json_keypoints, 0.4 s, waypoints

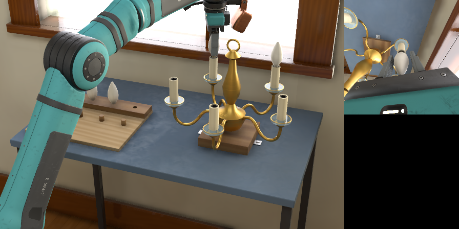R 877 -305 225, 0 0 -100, 94 35 0, 44. Base. Camera -699 -711 912, 82 28 -49, 32 -95 -1
{"arm": {"points": [877.0, -305.1, 345.2, 847.1, -316.1, 225.2, 906.8, -294.0, 225.2]}, "base": [0.0, 0.0, 0.000]}

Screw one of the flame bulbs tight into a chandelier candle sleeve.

{"arm": {"points": [876.6, -304.5, 345.5, 872.2, -336.2, 225.6, 880.0, -273.1, 225.5]}}
